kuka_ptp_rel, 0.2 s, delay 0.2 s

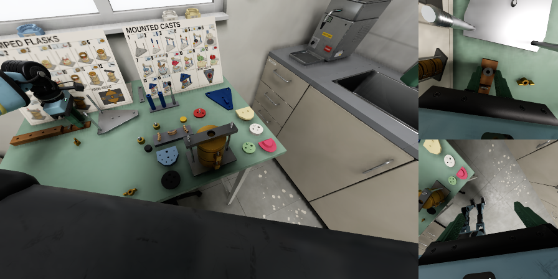R joints 11 136 35 105 137 -91 35, 395 -308 1233, 0 0 -100, 0 -100 0, 110. L joints 110 71 -96 67 -88 81 -64, 497 605 908, 1 1 -100, -87 -49 -1, 29. Torso joints 436. Base. Head 8 54. Camera 170 10 1337, 58 8 -81, 14 -99 0

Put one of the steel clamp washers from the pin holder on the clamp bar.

L: GRIP(11.9)
